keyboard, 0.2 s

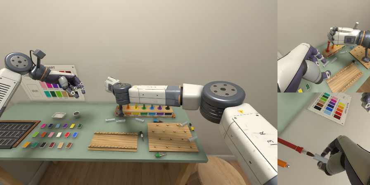R -122 332 586, 21 31 93, -97 0 23, 6, tips 16 32 124, 15 61 125, 7 44 66, -10 42 59, -21 41 53. L -273 296 449, 56 78 -26, -32 -8 -94, 13, tips 15 -27 124, 15 -66 126, 6 -43 74, -10 -40 66, -21 -39 60. Base. Camera 558, 0 55 84, 100 0 0

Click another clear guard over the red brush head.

R> f12 x6
